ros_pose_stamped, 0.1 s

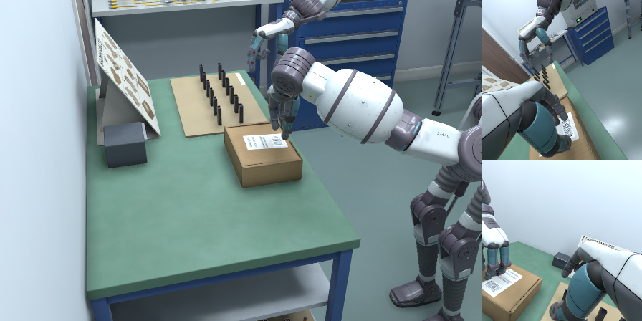R 672 -235 1072, 31 35 -88, 93 9 36, 38, tips 21 18 153, 22 98 155, 9 55 92. L 693 5 998, 0 -3 -100, 3 100 -3, 29, tips 22 -32 153, 34 -81 155, 9 -81 154. Base. Camera 1107 1102 1656, -22 -81 -55, -96 26 0
right_pose: {position: {x: 0.6718, y: -0.2353, z: 1.0720}, orientation: {x: 0.631, y: 0.737, z: 0.242, w: 0.002}}
right_gripper: {position: 0.0379}
right_thumb: {thumb_x: 0.0211, thumb_y: 0.0181, thumb_z: 0.1534}
right_index: {index_x: 0.0216, index_y: 0.0979, index_z: 0.1549}
right_middle: {middle_x: 0.0088, middle_y: 0.0548, middle_z: 0.0925}
left_pose: {position: {x: 0.6928, y: 0.0046, z: 0.9978}, orientation: {x: -0.014, y: -1.000, z: 0.017, w: 0.001}}
left_gripper: {position: 0.0288}
left_thumb: {thumb_x: 0.0215, thumb_y: -0.0320, thumb_z: 0.1534}
left_index: {index_x: 0.0338, index_y: -0.0811, index_z: 0.1545}
left_middle: {middle_x: 0.0093, middle_y: -0.0813, middle_z: 0.1544}
base: {forward: 0.0000, left: 0.0000, turn_left: 0.000}

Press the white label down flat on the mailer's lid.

right_pose: {position: {x: 0.6712, y: -0.2344, z: 1.0725}, orientation: {x: 0.630, y: 0.737, z: 0.243, w: 0.002}}
right_gripper: {position: 0.0383}
right_thumb: {thumb_x: 0.0212, thumb_y: 0.0178, thumb_z: 0.1534}
right_index: {index_x: 0.0209, index_y: 0.0986, index_z: 0.1549}
right_middle: {middle_x: 0.0088, middle_y: 0.0546, middle_z: 0.0918}
left_pose: {position: {x: 0.6933, y: -0.0251, z: 0.9708}, orientation: {x: -0.015, y: -1.000, z: 0.015, w: -0.002}}
left_gripper: {position: 0.0233}
left_thumb: {thumb_x: 0.0215, thumb_y: -0.0360, thumb_z: 0.1534}
left_index: {index_x: 0.0338, index_y: -0.0793, index_z: 0.1545}
left_middle: {middle_x: 0.0093, middle_y: -0.0794, middle_z: 0.1544}
